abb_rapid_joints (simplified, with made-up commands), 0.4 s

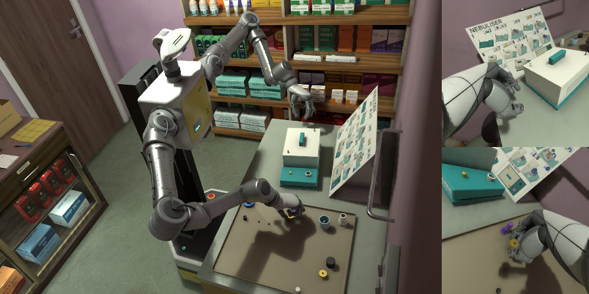R joints 56 73 -87 126 29 -40 61, 558 -224 21, 0 0 -100, 85 53 0, 17, tips 16 36 133, 25 69 135, 6 70 135, -10 43 67. L joints 31 96 -64 137 21 -22 90, 487 292 108, 3 -37 -93, -98 18 -11, 32, tips 15 -27 134, 26 -75 135, 7 -75 135, -11 -44 71. Torso joints 665. Base. Camera 832 -1061 1168, -39 65 -65, 91 37 -18
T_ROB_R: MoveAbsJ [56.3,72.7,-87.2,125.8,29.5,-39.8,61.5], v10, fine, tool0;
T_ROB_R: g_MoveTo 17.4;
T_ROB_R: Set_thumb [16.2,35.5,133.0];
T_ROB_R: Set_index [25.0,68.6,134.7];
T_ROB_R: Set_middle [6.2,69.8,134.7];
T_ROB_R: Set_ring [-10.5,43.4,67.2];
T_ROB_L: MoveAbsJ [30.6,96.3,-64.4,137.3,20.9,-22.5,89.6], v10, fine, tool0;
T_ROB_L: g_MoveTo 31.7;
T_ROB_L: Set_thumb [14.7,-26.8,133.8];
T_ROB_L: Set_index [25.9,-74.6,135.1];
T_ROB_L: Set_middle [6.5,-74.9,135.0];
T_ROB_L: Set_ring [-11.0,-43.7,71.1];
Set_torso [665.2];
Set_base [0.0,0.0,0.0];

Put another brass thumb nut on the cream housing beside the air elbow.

T_ROB_R: MoveAbsJ [59.9,74.5,-87.1,128.6,33.9,-40.9,59.7], v80, fine, tool0;
T_ROB_R: g_MoveTo 2.6;
T_ROB_R: Set_thumb [16.0,40.6,131.5];
T_ROB_R: Set_index [25.3,65.4,134.0];
T_ROB_R: Set_middle [6.4,64.7,132.9];
T_ROB_R: Set_ring [-10.5,44.4,63.0];
T_ROB_L: Set_thumb [14.3,-26.7,134.0];
T_ROB_L: Set_ring [-11.0,-43.7,71.2];
